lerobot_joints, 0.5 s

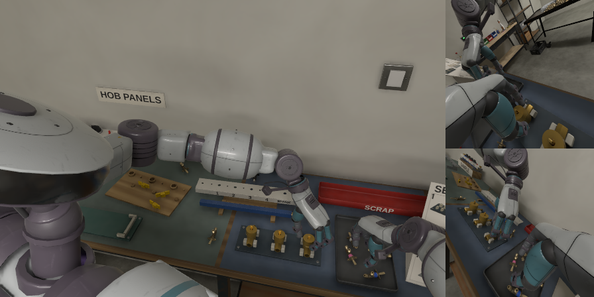R joints 111 66 -118 99 114 -26 -30, 689 -323 98, 3 12 -99, 70 70 11, 28, tips 21 24 153, 22 91 155, 9 54 93. L joints 91 16 -92 78 102 -54 -47, 681 -165 60, 1 2 -100, 17 98 2, 37, tips 22 -29 153, 35 -85 154, 8 -87 154. Torso joints 525. Base. Camera -62 -386 954, 66 47 -59, 56 -82 -3
{"right_j1.pos": 110.7, "right_j2.pos": 66.3, "right_j3.pos": -118.2, "right_j4.pos": 99.5, "right_j5.pos": 113.5, "right_j6.pos": -26.1, "right_j7.pos": -30.1, "right_grip.pos": 24, "right_thumb_x.pos": 21.1, "right_thumb_y.pos": 24.5, "right_thumb_z.pos": 153.4, "right_index_x.pos": 21.7, "right_index_y.pos": 91.5, "right_index_z.pos": 154.6, "right_middle_x.pos": 8.8, "right_middle_y.pos": 54.4, "right_middle_z.pos": 92.7, "left_j1.pos": 90.9, "left_j2.pos": 16.3, "left_j3.pos": -91.7, "left_j4.pos": 78.0, "left_j5.pos": 102.1, "left_j6.pos": -53.9, "left_j7.pos": -47.2, "left_grip.pos": 31, "left_thumb_x.pos": 22.1, "left_thumb_y.pos": -28.6, "left_thumb_z.pos": 152.8, "left_index_x.pos": 35.0, "left_index_y.pos": -84.8, "left_index_z.pos": 154.2, "left_middle_x.pos": 8.3, "left_middle_y.pos": -87.4, "left_middle_z.pos": 154.3, "t1.pos": 524.7, "forward.pos": 0.0, "left.pos": 0.0, "turn_left.pos": 0.0}

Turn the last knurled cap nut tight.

{"right_j1.pos": 110.6, "right_j2.pos": 66.2, "right_j3.pos": -118.2, "right_j4.pos": 99.4, "right_j5.pos": 113.6, "right_j6.pos": -26.1, "right_j7.pos": -30.1, "right_grip.pos": 23, "right_thumb_x.pos": 21.2, "right_thumb_y.pos": 25.3, "right_thumb_z.pos": 153.0, "right_index_x.pos": 21.6, "right_index_y.pos": 90.8, "right_index_z.pos": 154.6, "right_middle_x.pos": 8.8, "right_middle_y.pos": 54.6, "right_middle_z.pos": 92.8, "left_j1.pos": 93.0, "left_j2.pos": 20.6, "left_j3.pos": -97.0, "left_j4.pos": 91.3, "left_j5.pos": 69.0, "left_j6.pos": -43.0, "left_j7.pos": 12.4, "left_grip.pos": 32, "left_thumb_x.pos": 21.7, "left_thumb_y.pos": -29.2, "left_thumb_z.pos": 152.8, "left_index_x.pos": 34.0, "left_index_y.pos": -86.8, "left_index_z.pos": 154.1, "left_middle_x.pos": 8.3, "left_middle_y.pos": -87.4, "left_middle_z.pos": 154.4, "t1.pos": 524.9, "forward.pos": 0.0, "left.pos": 0.0, "turn_left.pos": 0.0}
